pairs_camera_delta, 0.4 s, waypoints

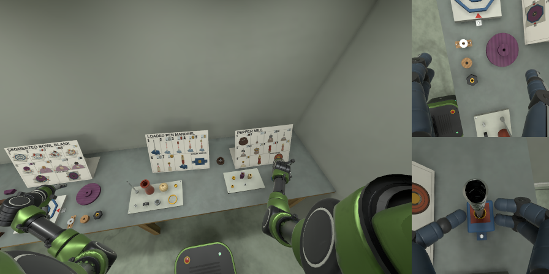R 530 228 1018, 61 46 65, 16 73 -67, 35, tips 0 -27 129, 12 25 131, -12 25 131. L -731 310 741, -36 51 78, 8 -81 57, 126, tips 0 75 145, 12 -74 147, -12 -74 147. Base. Camera 1037, 0 -64 -77

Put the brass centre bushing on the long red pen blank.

R: position x=+0 y=-48 z=-57 grip=+1 thumb thumb_x=+0 thumb_y=-1 thumb_z=+0 index index_x=+0 index_y=+0 index_z=+0 middle middle_x=+0 middle_y=+0 middle_z=+0 | L: position x=+0 y=+0 z=+0 | base forward=+0 left=+0 turn_left=+0.0
